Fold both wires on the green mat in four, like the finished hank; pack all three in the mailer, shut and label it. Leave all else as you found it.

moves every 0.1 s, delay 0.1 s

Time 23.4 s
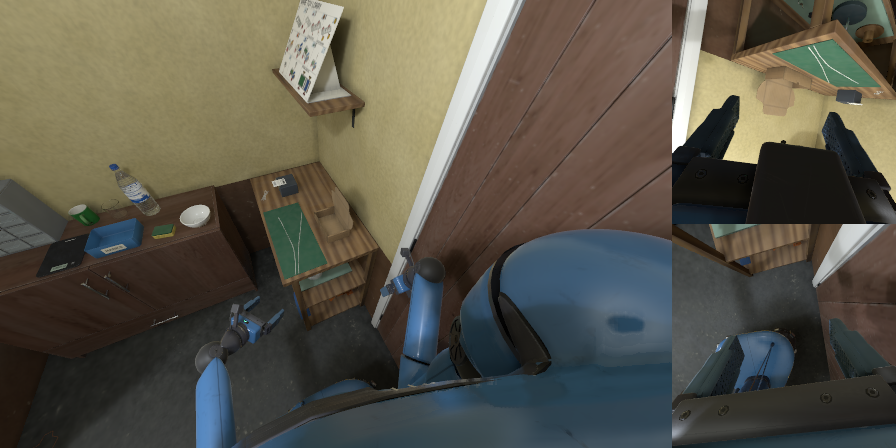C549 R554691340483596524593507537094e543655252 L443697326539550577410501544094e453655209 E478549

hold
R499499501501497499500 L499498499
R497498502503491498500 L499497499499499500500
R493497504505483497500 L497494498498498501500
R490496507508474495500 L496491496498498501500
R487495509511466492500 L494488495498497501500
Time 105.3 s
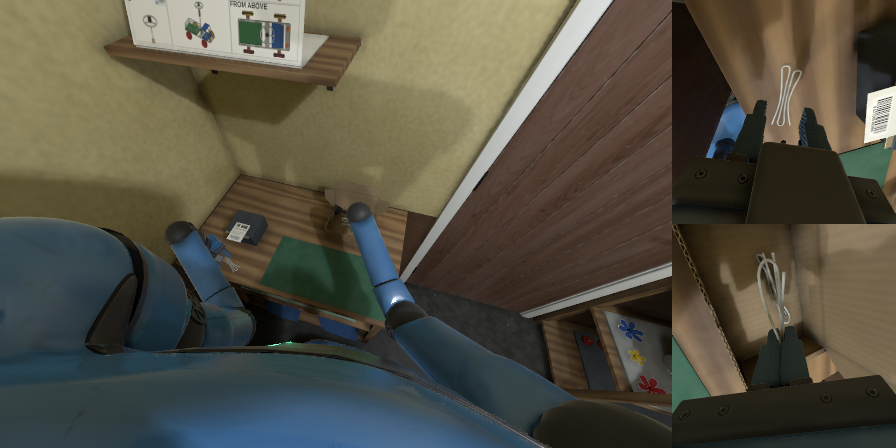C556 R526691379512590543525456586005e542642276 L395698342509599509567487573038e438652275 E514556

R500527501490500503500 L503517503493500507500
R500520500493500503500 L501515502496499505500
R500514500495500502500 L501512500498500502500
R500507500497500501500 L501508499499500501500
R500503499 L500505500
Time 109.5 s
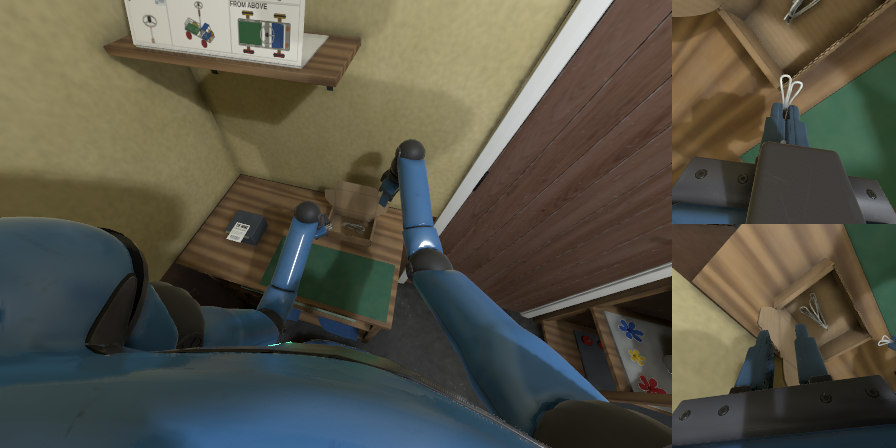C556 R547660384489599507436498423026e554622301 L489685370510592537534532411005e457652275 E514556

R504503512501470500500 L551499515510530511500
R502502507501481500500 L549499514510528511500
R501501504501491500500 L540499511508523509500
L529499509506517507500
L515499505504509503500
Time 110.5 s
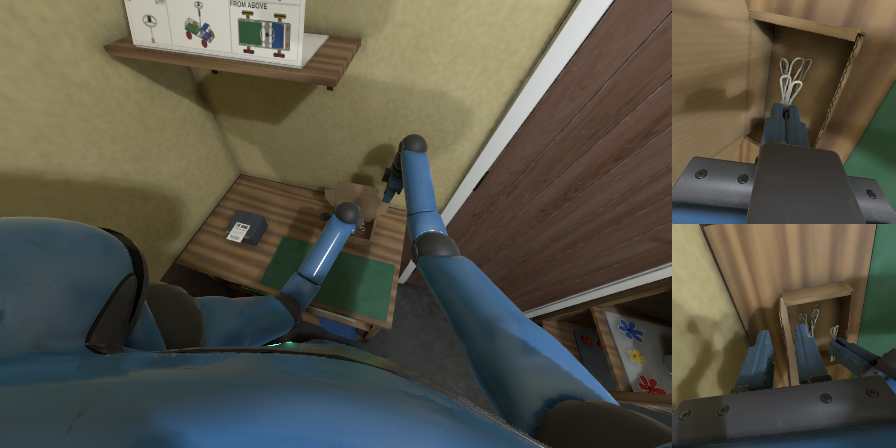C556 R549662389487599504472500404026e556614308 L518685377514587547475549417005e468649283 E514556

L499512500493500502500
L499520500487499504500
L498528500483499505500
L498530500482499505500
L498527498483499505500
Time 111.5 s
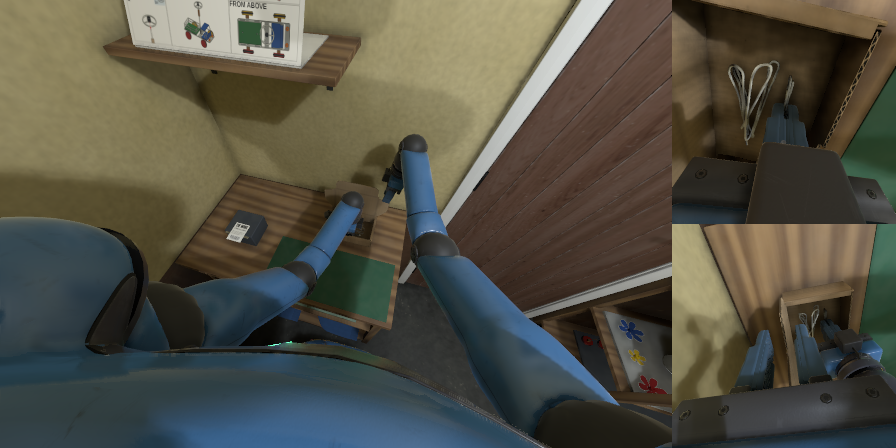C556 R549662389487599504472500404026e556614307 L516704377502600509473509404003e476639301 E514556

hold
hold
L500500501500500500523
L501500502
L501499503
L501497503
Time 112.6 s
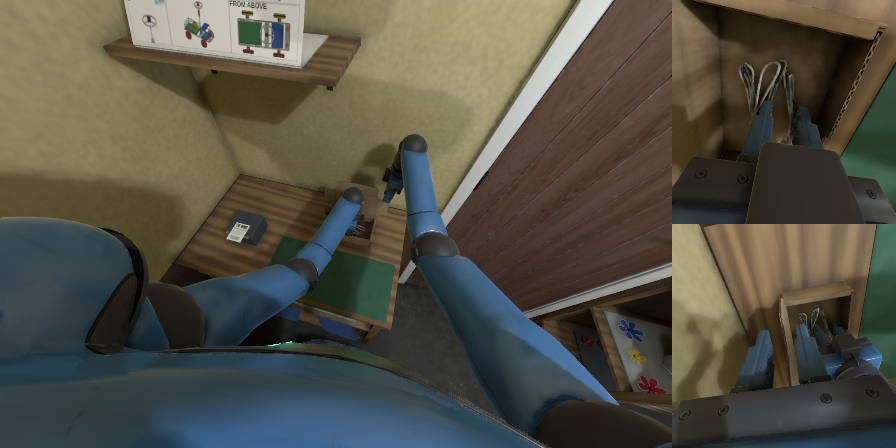C556 R549662389487599504472500404026e556614307 L517700378502600509473509404026e476638303 E514556

L501476500518500495500
L500476500521500494500
L500481499517500495500
L499487500511500497500
L496488502504500498500
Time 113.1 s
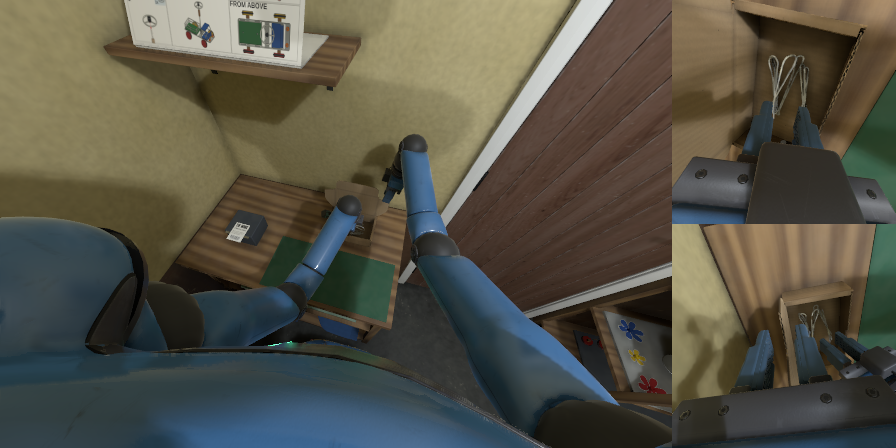C556 R549662389487599504472500404026e556614308 L517688378510592538475539412026e470647288 E514556

L493484504497501499500
R500500501 L487474508492501500500
R499500501500499500500 L480465510489501500500
L475463515488501500500
L472466520487501500500
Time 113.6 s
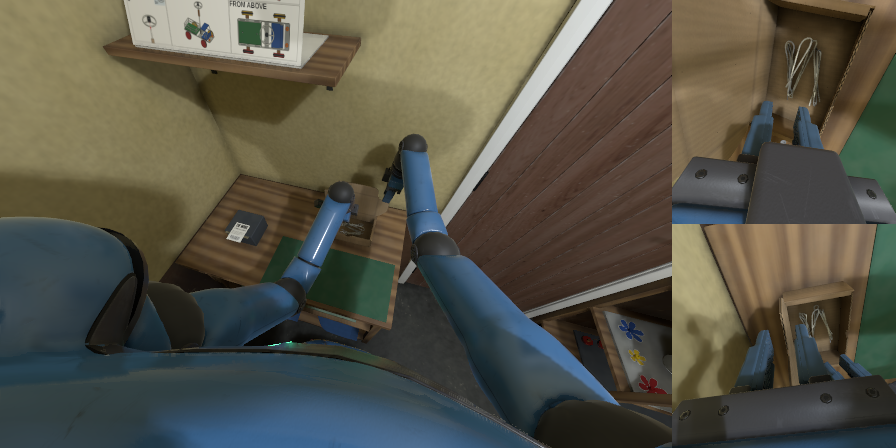C556 R549662389487599504472500404026e556614308 L511676381513594532474534410026e469645294 E514556

R500500501 L470471526486500500500
R500500501 L470476531486500500500
L475483534487501500500
L482490533488501500500
L491496528490500500500
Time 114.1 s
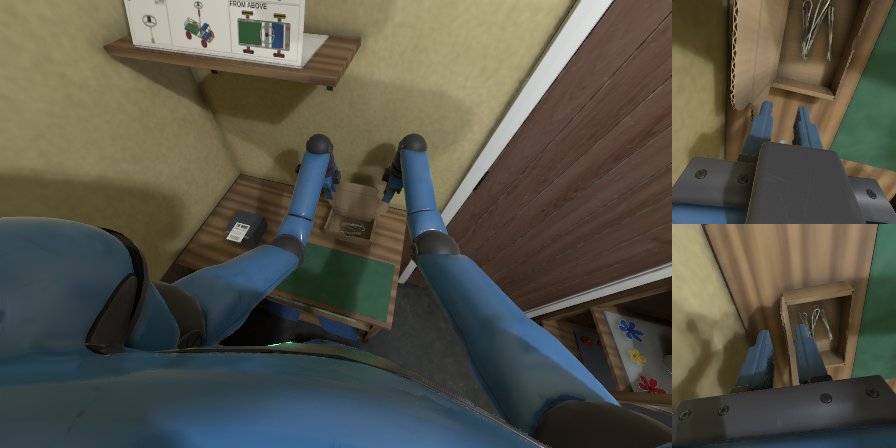C556 R548662390487599504473500404026e556613308 L496662396513599507473511404026e468629319 E514556

L498500520493500500500
L501501510
L501500503
hold
hold
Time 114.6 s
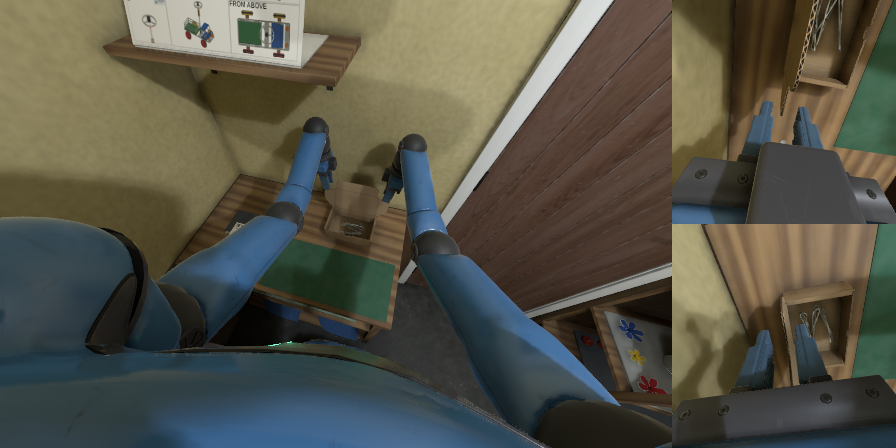C556 R548662390487599504473500404026e556613308 L493661406513599496473500404026e468615331 E514556

hold
hold
R500503500 L501504499
R499508500 L501508499
R498514500501500500500 L502514499500501500500
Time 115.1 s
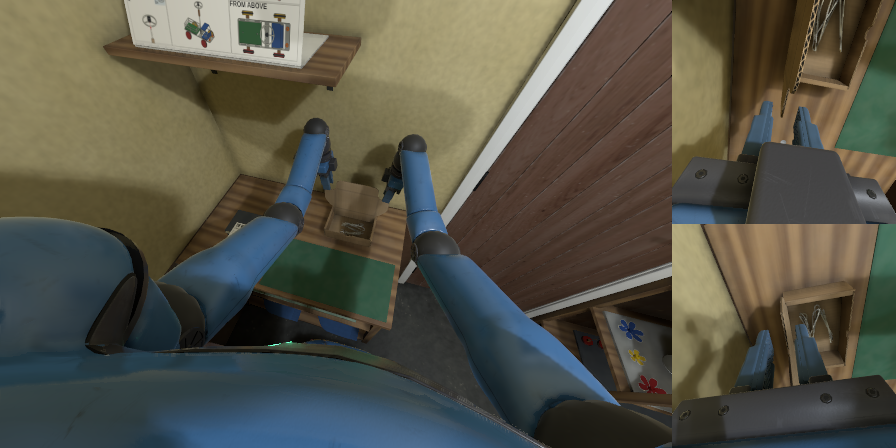C556 R548663390487599504473500404026e556613308 L494662406513599496473500404026e468616330 E514556

R498517500 L503518498501501500500
R498517500 L503517498
R498513500501501499474 L502513499501500500474
R499507500 L501507499
hold
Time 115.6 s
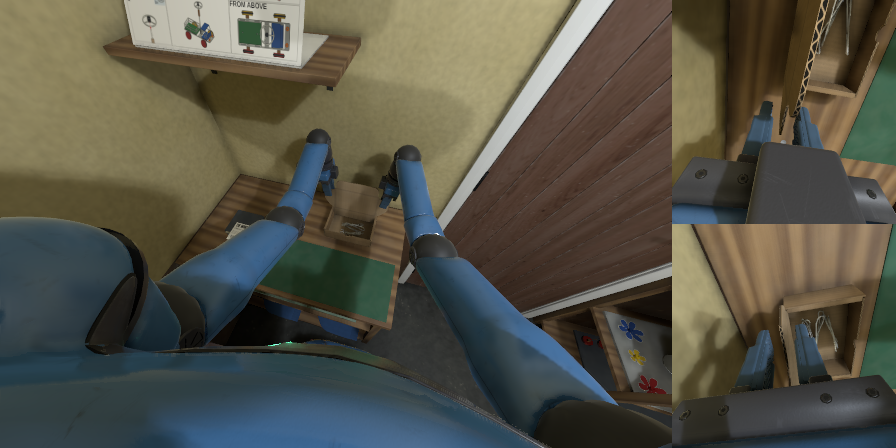C556 R547671390487599505472501404025e555615307 L495671405513599497472501404026e468617329 E514556

R500499500
hold
L500500500
hold
R499499499500504500500 L500500499500496500500
R499499498500509501500 L500500498500491500500
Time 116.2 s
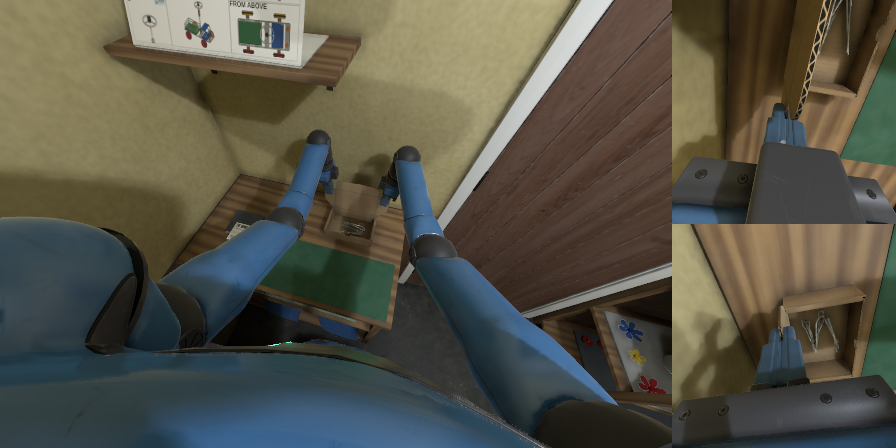C556 R547671390488599505472502404002e555615307 L495671405513599497472501404002e469618329 E514556

R498500497501516501500 L500500496500484500500
R497500496501523501500 L500500494500477500500
R496499494501526501500 L500500493501474499500
R495500494502527501500 L501500492501473499500
R495500493502528501500 L501501491501472499500
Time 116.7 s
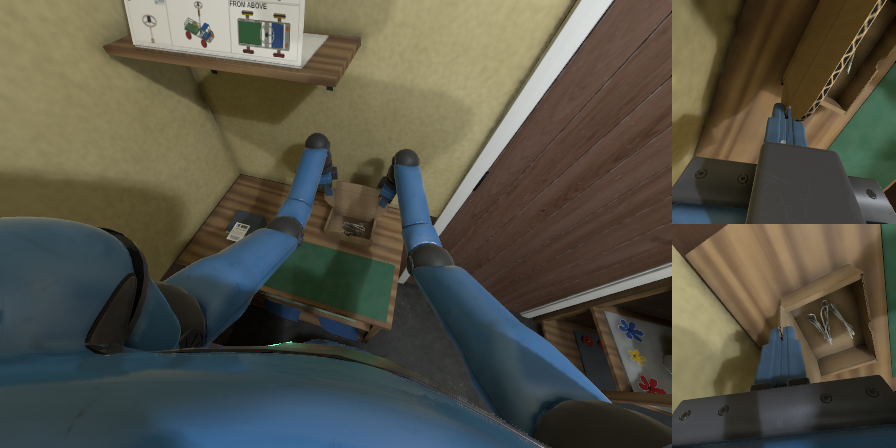C556 R546671388490599510442502419002e554621303 L495671403514599503505502400002e468624324 E514556

R494500492503528501500 L501501491502471498500
R493500492504528501500 L501501490503471498500
R493501492505528501500 L501501489503472497500
R492501492506528502500 L502502489504473496500
R492501491507528502500 L502502488504473495500
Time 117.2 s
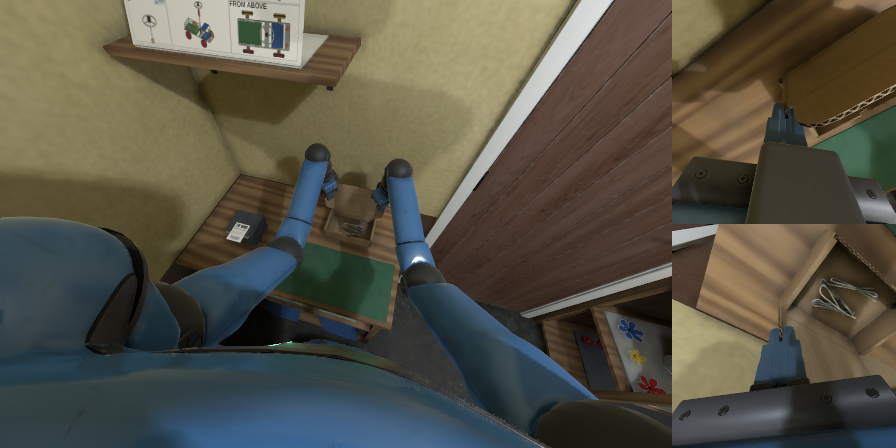C556 R544672384497598520408505460002e551630294 L495671398513598515556505417002e467633314 E514556

R492502491508527502500 L502502487505473494500
R491503490510526502500 L502503487507474493500
R491504489512524502500 L501505486509476492500
R491506488515522502500 L501506485511478490500
R491508486518519502500 L500508483514481489500
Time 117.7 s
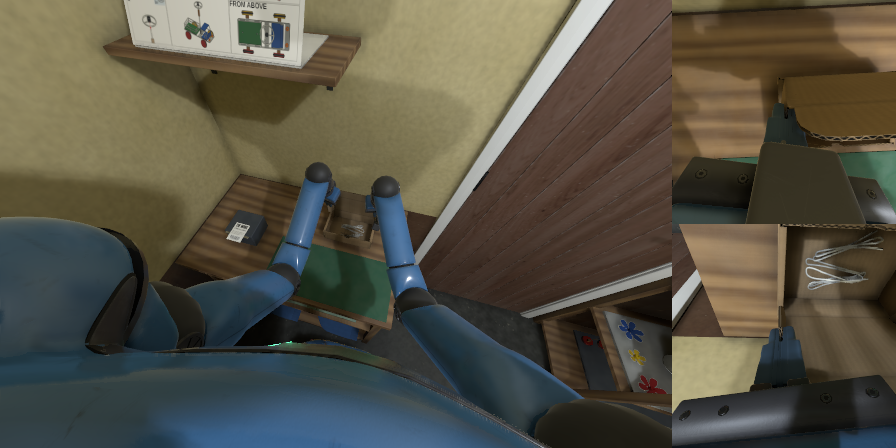C556 R540673379507594533400505506002e548639282 L495672392512594532587505451002e465643299 E514556

R491510483521516501500 L499511482518485488500
R492513482524510498500 L497514481521490489500
R493515482526505495500 L496516481524494490500
R495517484527502493500 L495518483526499491500
R497518486526499491500 L495519486526502494500
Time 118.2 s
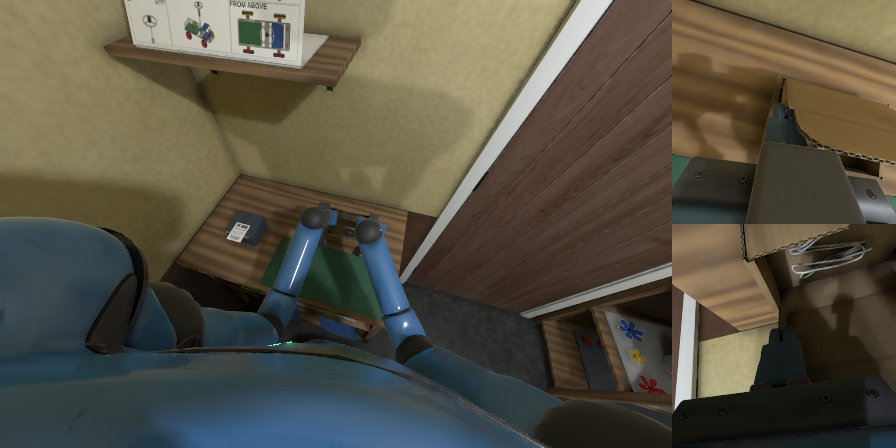C556 R536678371520575563406496535002e548650256 L494678383517575564598496479002e456653269 E514556

R498518489524497489500 L495519490525503497500
R499517492521496489500 L496517493523503498500
R500513495515497491500 L496514495517503499500
R500509497510498493514 L498509497511502500500
R500505498 L499505499505501501500
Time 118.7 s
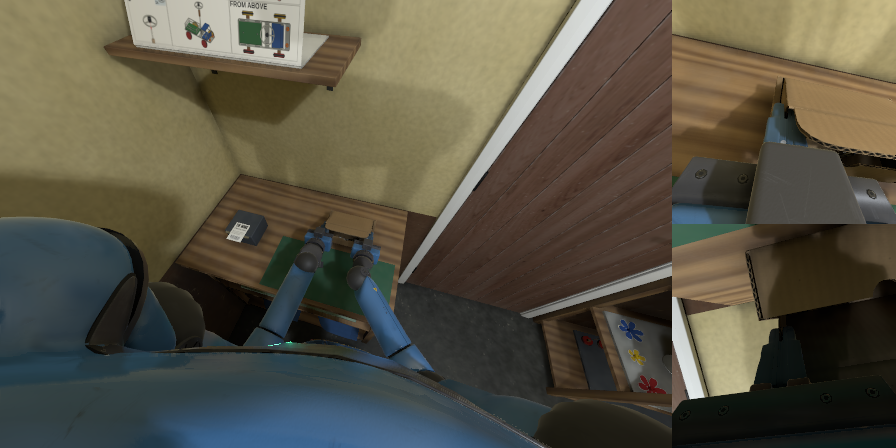C556 R534687365527537589404498530002e552654241 L492687377526537589596498473002e449654250 E514556

R500502499
R500500500 L500500500500500500500
hold
hold
R500500499
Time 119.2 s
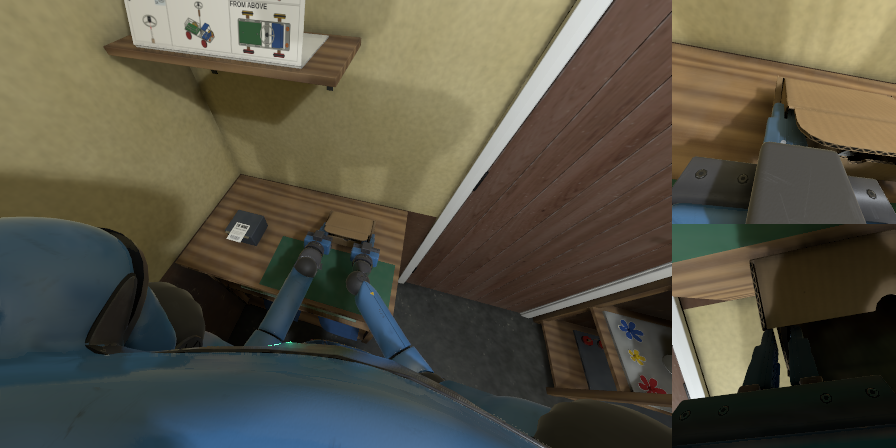C556 R534689364527530591404500528016e552654240 L492688376527530592596501472002e448654250 E514556

R499498495
R498496489
R499493481
R502491476
R512490478501500504500
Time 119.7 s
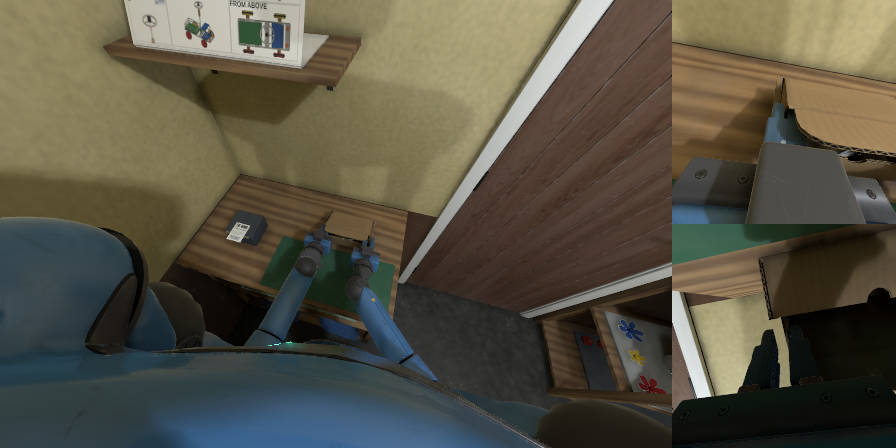C556 R534687358527530591404500528016e554654236 L492688376527530592596501472002e448654249 E514556

R521488484501500509500
R522484491500501520500
R517480498500503531500
R509478505500505541500
R501479511498507546500 L500500500
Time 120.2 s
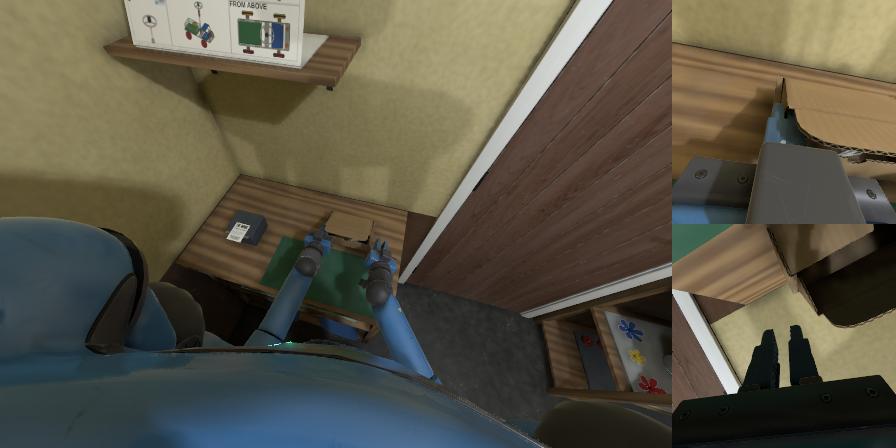C556 R542679352519537591409471530016e559654224 L492688376527530592596501472002e448654250 E514556

R493485518495508548500
R488492524493509548500
R486495528490511547500
R485497529487512547500
R484498528485513545500
